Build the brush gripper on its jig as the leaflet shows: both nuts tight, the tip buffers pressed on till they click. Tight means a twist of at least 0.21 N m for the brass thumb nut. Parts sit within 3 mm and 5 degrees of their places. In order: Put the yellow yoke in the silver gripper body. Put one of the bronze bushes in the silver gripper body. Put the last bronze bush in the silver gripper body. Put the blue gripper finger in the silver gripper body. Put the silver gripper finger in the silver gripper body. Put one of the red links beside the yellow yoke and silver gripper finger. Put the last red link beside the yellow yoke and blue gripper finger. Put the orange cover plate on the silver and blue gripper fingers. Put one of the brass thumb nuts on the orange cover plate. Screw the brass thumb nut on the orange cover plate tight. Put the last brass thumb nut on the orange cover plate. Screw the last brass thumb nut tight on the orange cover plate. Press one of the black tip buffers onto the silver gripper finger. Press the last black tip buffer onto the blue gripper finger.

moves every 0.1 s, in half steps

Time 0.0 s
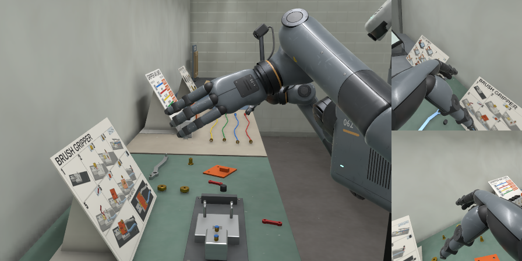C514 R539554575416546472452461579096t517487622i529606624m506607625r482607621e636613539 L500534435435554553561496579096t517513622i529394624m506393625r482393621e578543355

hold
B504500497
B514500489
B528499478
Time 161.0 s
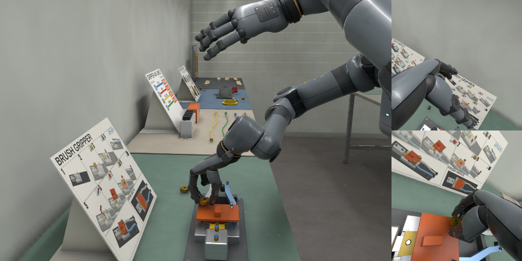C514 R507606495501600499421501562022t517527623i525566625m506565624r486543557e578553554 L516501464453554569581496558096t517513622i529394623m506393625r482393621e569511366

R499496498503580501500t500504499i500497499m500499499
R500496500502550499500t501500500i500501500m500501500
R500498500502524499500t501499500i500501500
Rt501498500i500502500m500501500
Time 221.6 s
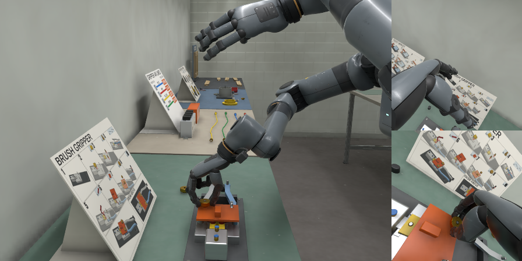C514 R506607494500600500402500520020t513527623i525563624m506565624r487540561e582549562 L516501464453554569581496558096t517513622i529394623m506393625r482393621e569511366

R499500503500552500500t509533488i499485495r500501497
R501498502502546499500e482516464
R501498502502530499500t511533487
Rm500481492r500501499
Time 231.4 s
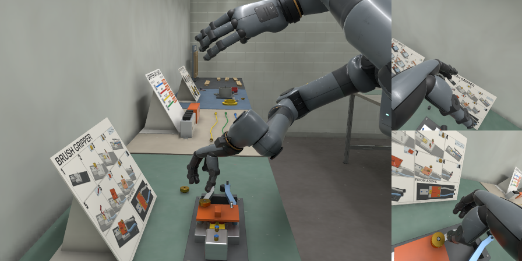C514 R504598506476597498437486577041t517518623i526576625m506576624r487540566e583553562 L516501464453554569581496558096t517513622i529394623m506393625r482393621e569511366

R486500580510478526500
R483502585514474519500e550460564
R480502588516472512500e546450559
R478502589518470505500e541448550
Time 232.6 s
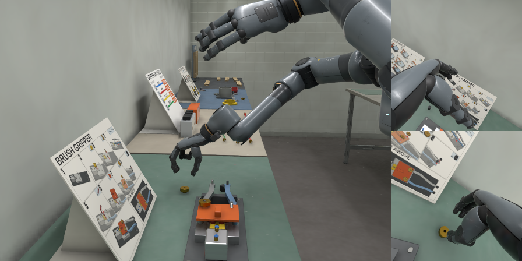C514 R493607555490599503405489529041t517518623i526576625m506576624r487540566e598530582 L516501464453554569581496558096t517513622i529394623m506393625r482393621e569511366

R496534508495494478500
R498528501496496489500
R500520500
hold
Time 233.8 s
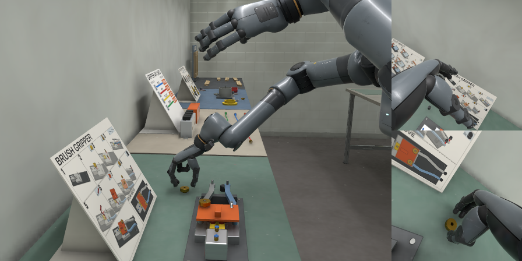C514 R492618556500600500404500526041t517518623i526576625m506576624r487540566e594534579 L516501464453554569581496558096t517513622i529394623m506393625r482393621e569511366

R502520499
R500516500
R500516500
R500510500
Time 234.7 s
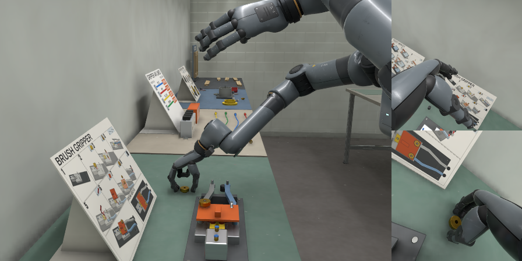C514 R492622557500600500404500527039t517519623i526574625m506575624r487540566e593536578 L516501464453554569581496558096t517513622i529394623m506393625r482393621e569511366

Rm500496500
Rt500504500i500495500m500496500
Rt500503500i500495500m500496500
Rt500503500i500495500m500496500
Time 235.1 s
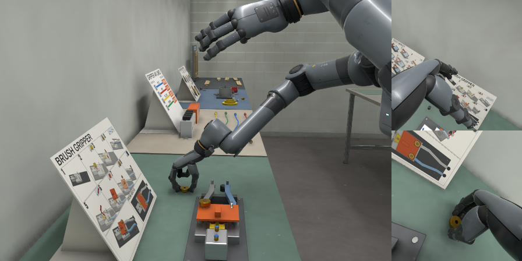C514 R492622556500600500404500526029t517524623i526569625m506569624r487540566e593536578 L516501464453554569581496558096t517513622i529394623m506393625r482393621e569511366

Rt500503500i499495500m500496500
Rt500503500i499494500m500496500
Rt500498500m500496500
Ri500499499m500496500
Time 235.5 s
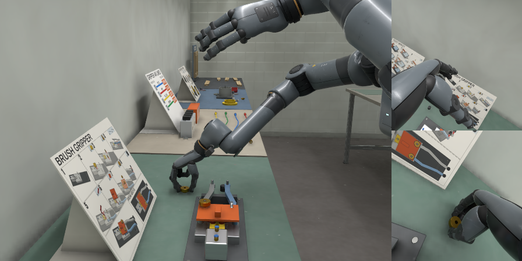C514 R492622556500600500404500526025t516524623i525565625m506565624r487540566e593536578 L516501464453554569581496558096t517513622i529394623m506393625r482393621e569511366

Rt501503500i500496499m500499500
Rt501512498i500494499m500498499r500500498
Rt502519496i499491498m500496498r500500497
Rt502520495i499490497m500493497
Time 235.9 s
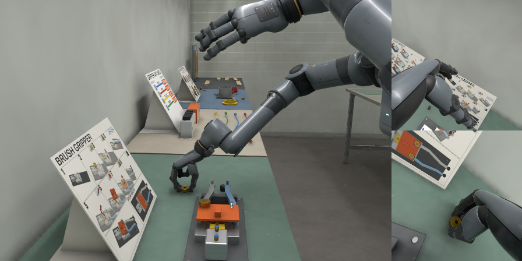C514 R492622556500600500404500527022t517526623i525565625m506564624r487540564e593536578 L517501464453554569581496558096t517513622i529394623m506393625r482393621e569511366

Ri499488497m500492497r500500497
Rr500500497
hold
R500500500r500500497
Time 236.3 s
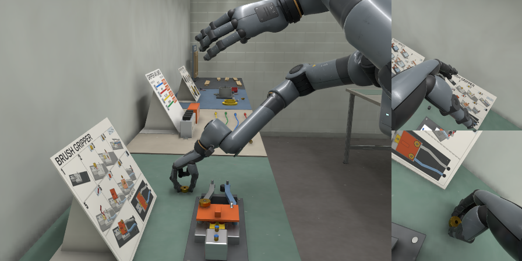C514 R492622556500600500404500527021t517526623i525564625m506564624r487540561e593536578 L517501464453554569581496558096t517513622i529394623m506393625r482393621e569511366

R500488500
R500474500
R502456499503498510500r500501498
R505448496507498521500
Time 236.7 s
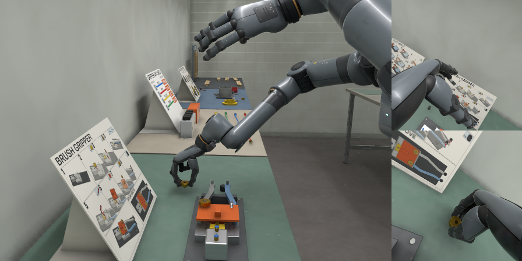C514 R493615556495600502403495526021t517526624i525564625m506564624r487541558e595533580 L516501464453554569581496558096t517513622i529394623m506393625r482393621e569511366

R509440489507498529500
R514432479507496534500r500501499
R525432460507494534500
R534438443506492532500e537490517
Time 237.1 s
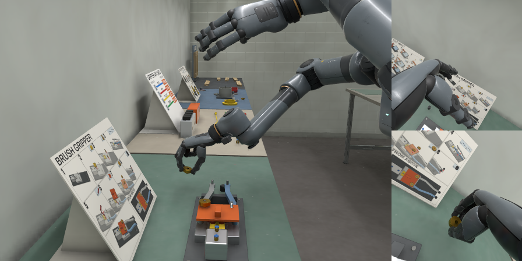C514 R496601550472596507407471521021t517526624i525564625m506564624r487542557e604531584 L516501465453554569581496558096t517513622i529394623m506393625r482393621e569511366

R541456426502490525500e525492511
R546474414499488515500
R548490409497488505500
R548496407497488499500
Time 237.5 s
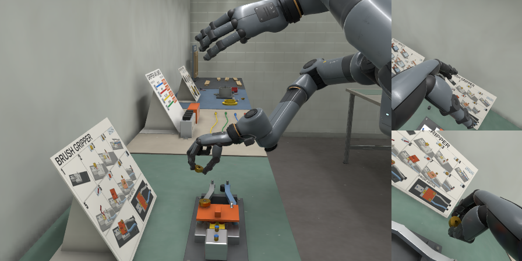C514 R505596532463593504408462514021t517526624i525564625m506564624r487542557e607532586 L516501464453554569581496558096t517513622i529394623m506393625r482393621e569511366

R548500407496486495500
R547500409497486490500
R545498410497488484500e470510484
R543496411498490475500
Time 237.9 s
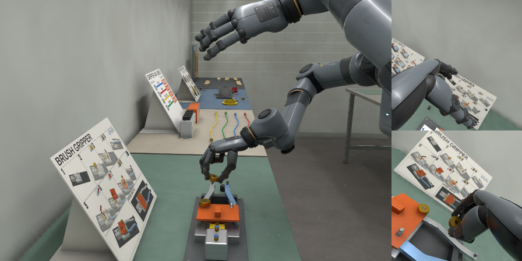C514 R515596512471596499404471506021t517526624i525564625m506564624r487542557e604535583 L517501465453554569581496558096t517513622i529394623m506393625r482393621e569511366

R540500414500492468500
R538502421502492466500
R531504433503494470500
R523508448504496473500
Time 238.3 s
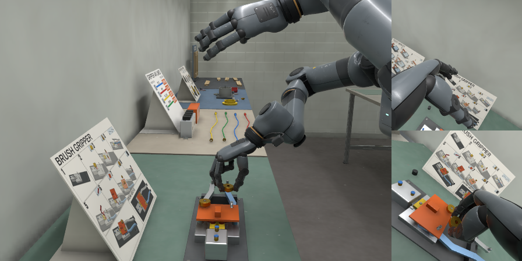C514 R523598496493600499400493501021t517526624i525564625m506564624r487542557e593538577 L516501464453554569581496558096t517513622i529394623m506393625r482393621e569511366

R515514468503498482500e467502477
R506516486501500491500e483502487
R501510497501500496500
R502504499
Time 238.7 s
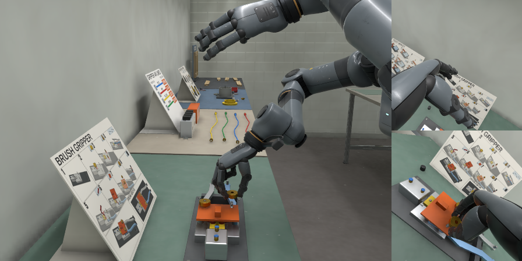C514 R525600493501600500400501501021t517526624i525564625m506564624r487542557e589539574 L516501464453554569581496558096t517513622i529394623m506393625r482393621e569511366

hold
hold
R499502498498500501500t501519494r500501499
R497506499494500502500
R498508501492500502500
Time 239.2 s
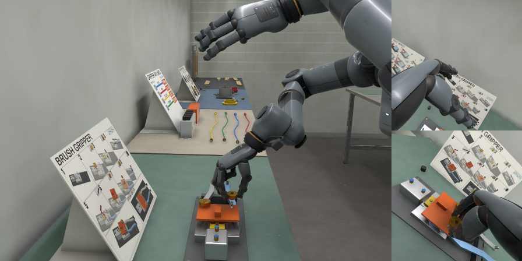C514 R525601493500600498400500501021t516527623i525564625m506564624r486543556e589539574 L516501464453554569581496558096t517513622i529394623m506393625r482393621e569511366

R500506500492500502500
hold
hold
hold
hold
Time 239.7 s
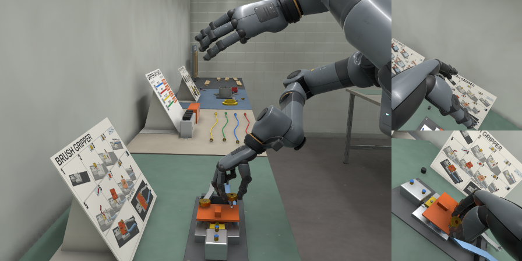C514 R524602492499600495400499501021t516527623i525564625m506564624r486543556e591540575 L516501464453554569581496558096t517513622i529394623m506393625r482393621e569511366

R499500498501500502500
hold
R500500500501498502500
Rt503518495i499488496
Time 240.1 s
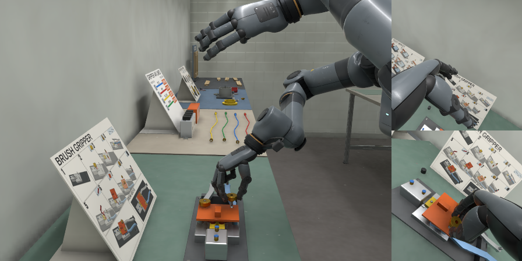C514 R524602492498600495400498500021t516527623i525564625m506564624r486543556e591540575 L516501464453554569581496558096t517513622i529394623m506393625r482393621e569511366

hold
hold
R502500499500502500500
hold
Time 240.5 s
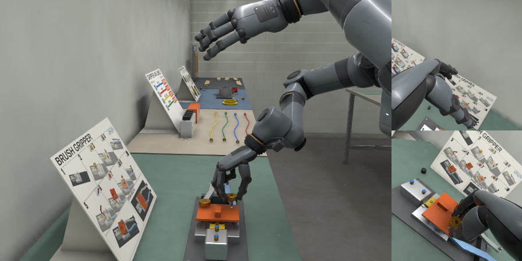C514 R524602492498600495400498500021t516527623i525564625m506564624r486543556e591540575 L516501464453554569581496558096t517513622i529394623m506393625r482393621e569511366

R502502499
hold
R500502500
R500504500
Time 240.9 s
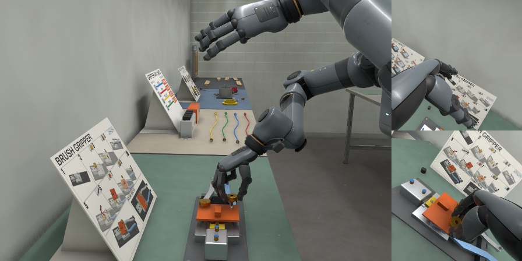C514 R524603492498600495400498501021t516527623i525564625m506564624r486543556e591541575 L516501464453554569581496558096t517513622i529394623m506393625r482393621e569511366

hold
R500504500502500499500
R500504500
R499506498504500499500
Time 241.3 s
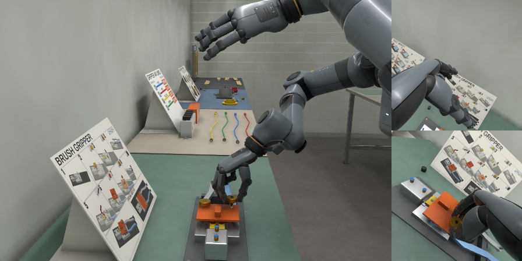C514 R525604492498600496400498501021t516527623i525564625m506564624r486543556e591541574 L516501464453554569581496558096t517513622i529394623m506393625r482393621e569511366

R499506498506500498500
R499506498506500498500
R502506499503500497500
R502504499
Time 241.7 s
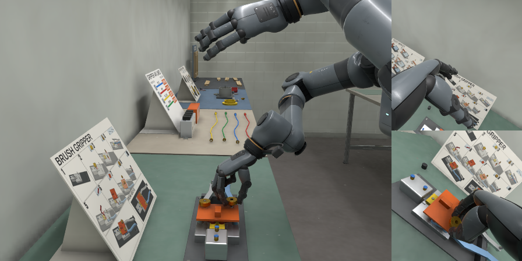C514 R524605492500600500400500501021t516527623i525564625m506564624r486543556e589542573 L516501464453554569581496558096t517513622i529394623m506393625r482393621e569511366

R500502500502500499500
Rt504519495
hold
hold
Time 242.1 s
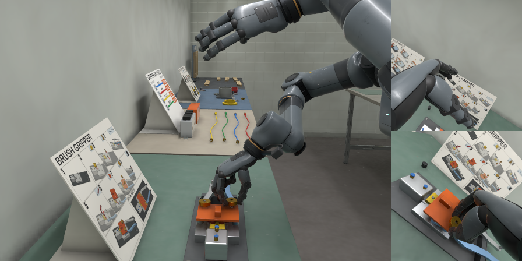C514 R524606492500600500400500501021t516526623i525564625m506564624r486543556e589542572 L516501465453554569581496558096t517513622i529394623m506393625r482393621e569511366

R502498499500516500500
R501496502500534500500
R501496502500552500500e479528469
R501496502500566500500
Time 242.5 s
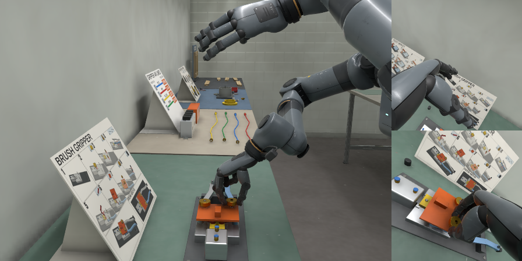C514 R524606493500600500404500529021t517526623i525564625m506564624r486543556e587546569 L516501464453555569581496558096t517513622i529394623m506393625r482393621e569511366

R501496502502572499500
R501496502502570499500t501514496i499491497m500495498e472536444
R502496499502558499500t500505499i500497499m500498499
R502494499503542501500t500499500i500501500m500501500
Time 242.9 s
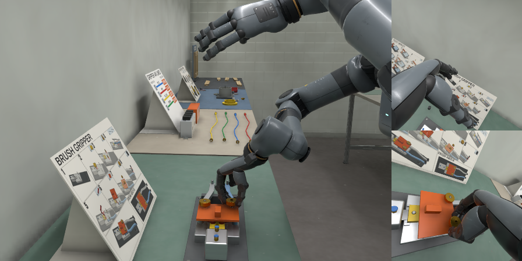C514 R524606493500600500428501569023t517526624i525565625m506565624r486543556e581554558 L516501464453554569581496558096t517513622i529394623m506393625r482393621e569511366

R502496499501524502500t500499500i500501500m500501500
R502496499500508500500t501499500i500502500m500502500
Rt500498500i500502500m500502500
Rt500496500i500503500m500503500
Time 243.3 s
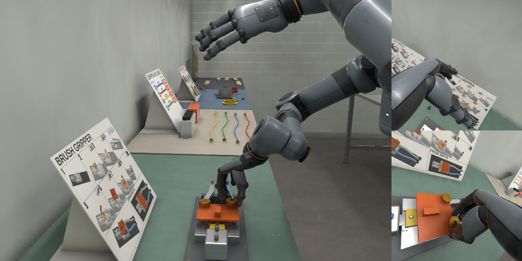C514 R524605493500600500433500574027t517524624i525568625m506567625r486543556e581556555 L516501464453554569581496558096t517513622i529394623m506393625r482393621e569511366

Rt500497500
Rt500500499i500503500m500502500r500499502
R501502502500498500500t500501500i500502499r500499505
R501504502500494500500t500502500i500501499m500501500r500499505
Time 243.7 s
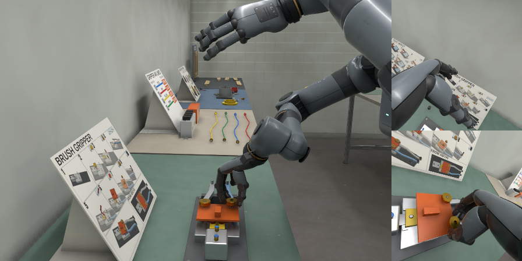C514 R524605493500600500432500573031t517522623i526571625m506569625r487542559e581556556 L516501464453554569581496558096t517513622i529394623m506393625r482393621e569511366

R501504502500484500500r500499505
R500500500500468500500i500499500r500499505
R500500500500436500500r500499504e517458553
R500500500498406501500r500499503
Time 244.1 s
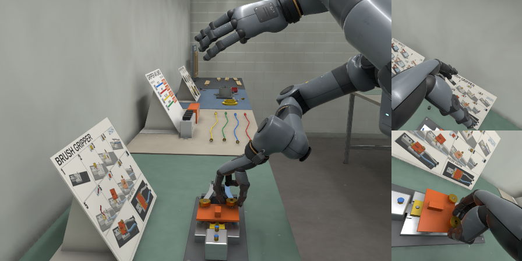C514 R524606493500600501411500545030t517523623i526570625m506570625r487541565e583551562 L516501464453554569581496558096t517513622i529394623m506393625r482393621e569511366

R501498502497390499500
R503498501497388499500e543428570
R501498502497388499500
R501502502497390499500
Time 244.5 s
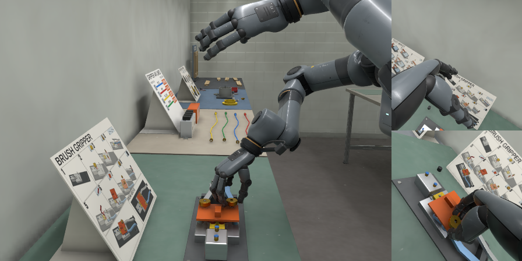C514 R525605493501600501406501465030t517523623i526570625m506570625r487540566e591537576 L517501465453554569581496558096t517513622i529394623m506393625r482393621e569511366

R500500500497400499500
R500500500497414499500
R501500502497422499500e472426490
R499498503497430499500
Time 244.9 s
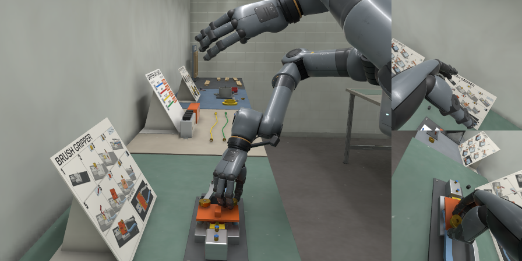C514 R525606493500600501445501416030t517523623i526570625m506570625r487540566e588523577 L516501465453554569581496558096t517513622i529394623m506393625r482393621e569511366

R497496503497436499500
R500498500499440498500m500501500e475490481
R501498497499434498500e482534485
R501500497499420498500e475558474
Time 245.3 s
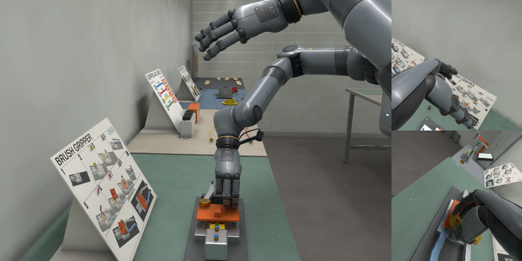C514 R524605493499600501490501401031t517523623i526570625m506570625r487540566e583520573 L516501464453554569581496558096t517513622i529394623m506393625r482393621e569511366

R501498497497408499500
R501498497497398499500r500500501
R499498498499396498500t500502500i500497500m500497500
R499498498501418497500t500505500i500495500m500495500e453514437
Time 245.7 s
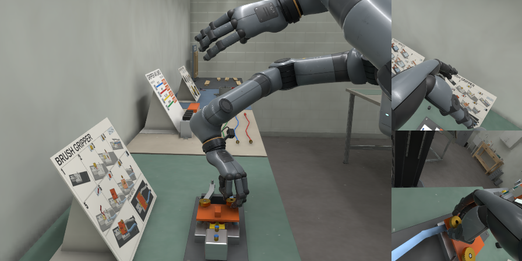C514 R524605493499600499558500419028t517524623i525569625m506569625r487540567e574529563 L516501464453555569581496558096t517513622i529394623m506393625r482393621e569511366

R500498500501448497500i500495500m500495500
R501498502502476499500t500499500i500495500m500495500
R501500502502498499500t500501500i500499500m500499500
R500500500502516499500t500508498i500497499m500497498r500500499
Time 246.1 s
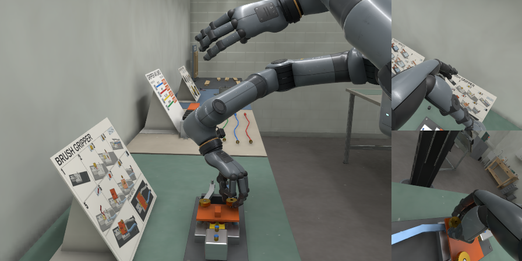C514 R525605493500600500569500427025t517525624i525566625m506566625r487540567e570530558 L516501464453554569581496558096t517513622i529394623m506393625r482393621e569511366

R500500500501532502500t501516496i500494498m500494497r500500497
R501502502501564502500t502520494i499491497m500492496
R501500502501594502500t502518495m500492497r500500497e547476563
R501500502502600499500i499491497r500500497
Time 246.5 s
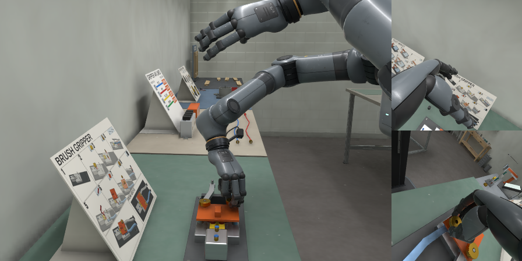C514 R524605493500600501523501403021t517528623i525566625m506566624r487540563e577527567 L516501464453554569581496558096t517513622i529394623m506393625r482393621e569511366

R499502503500596500500m500491497r500500497e539458544
R499502503501586502500r500500497
R499502504501572502500
R499502504501562502500r500500497e518476517
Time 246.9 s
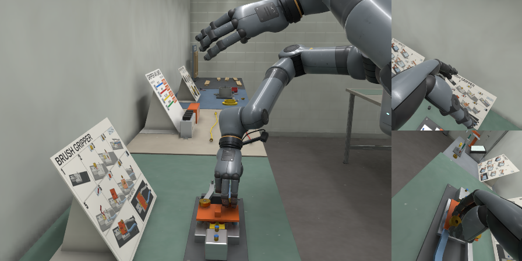C514 R525605493500600501465501406021t517528623i525566624m506566624r487540560e584520574 L517501464453554569581496558096t517513622i529394623m506393625r482393621e569511366

R499502503501560502500
R499502503501564502500
R499500503501570502500r500501499
R499500503501574502500
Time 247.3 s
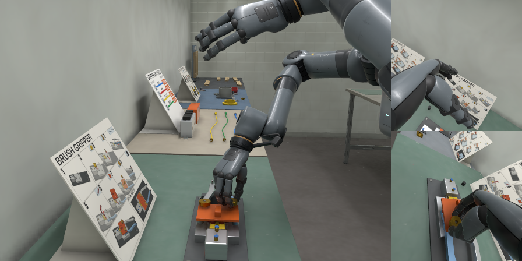C514 R525605493501600501426501433021t517528623i525566624m506566624r487541558e589524578 L516501464453554569581496558096t517513622i529394623m506393625r482393621e569511366

R498500501501588502500
R497500503501602502500r500501499
R497500503501610502500e478568463
R499500503503612501500
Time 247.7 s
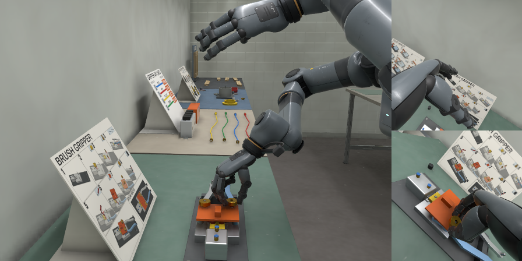C514 R525605493501600499400501502021t518528623i525566624m506565624r487542557e589539574 L517501464453554569581496558096t517513622i529394623m506393625r482393621e569511366

R499500503503614501500
R499500503503612501500t501516496i499491498m500493498r500501500e457566419
R499500503504590501500t500507498i500496499m500497499
R501500502504560501500t500501500i500501500m500501500r500499500
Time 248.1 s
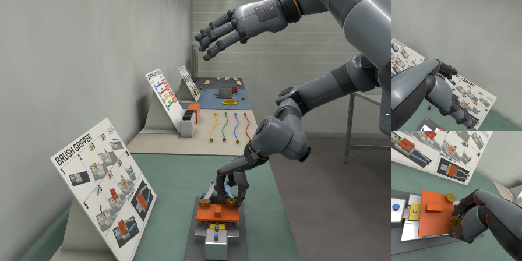C514 R524606493500600500426500568023t517526623i525565624m506565624r486543557e581552559 L516501464453554569581496558096t517513622i529394623m506393625r482393621e569511366

R501500504502530499500t501500500i500502500r500499500
Rt500499500i500502500m500502500
R501500502500488500500t500499500i500502500m500503500
R500500500500474500500i500502500e503480522
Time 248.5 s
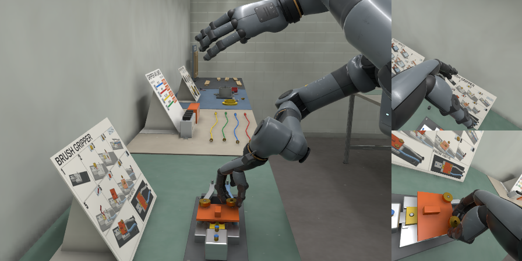C514 R524606493500600500428500569028t518524624i525568624m506568624r487542557e581554557 L516501464453554569581496558096t517513622i529394623m506393625r482393621e569511366

R500500500500446500500t500500499i500501500
R500500500500412500500
R500498500497392499500e540432579
R503498501497388499500
